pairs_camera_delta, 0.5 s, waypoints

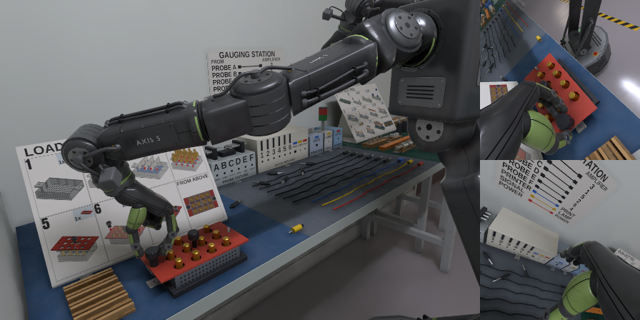R 309 -295 1030, 6 96 28, -39 -24 89, 96, tips 15 -12 123, 21 106 124, 4 106 125, -13 107 122, -28 104 102. L -170 170 581, -9 98 20, -86 3 -52, 27, tips 14 -26 124, 24 -68 126, 6 -68 125, -10 -42 56, -22 -42 51. Base. Camera 394, -6 -96 -29

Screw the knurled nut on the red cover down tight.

R: position x=+0 y=+0 z=+0 | L: position x=+1 y=+1 z=+0 rotation rx=-3.4 ry=-47.7 rz=-14.0 grip=+8 thumb thumb_x=+1 thumb_y=+4 thumb_z=+0 index index_x=-1 index_y=-4 index_z=-1 middle middle_x=+1 middle_y=-4 middle_z=+0 ring ring_x=+0 ring_y=+0 ring_z=+9 little little_x=+1 little_y=+3 little_z=+8 | base forward=+0 left=+0 turn_left=+0.0
